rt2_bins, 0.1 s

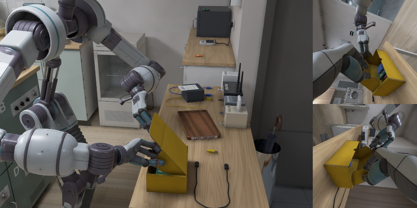R 629 -346 135, 82 35 -46, -29 94 18, 0, tips 19 46 152, 30 66 154, 6 66 153. L 556 -187 167, 68 -11 -72, -13 95 -28, 10, tips 21 -39 153, 30 -70 155, 6 -70 155. Base. Camera 931 -1297 820, -29 86 -42, 95 31 0

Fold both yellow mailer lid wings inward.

0 128 128 128 128 128 128 255 128 128 128 128 128 128 128 128 128 117 121 139 130 146 132 238 128 127 128 128 128 128 128 128 128 128 128 128
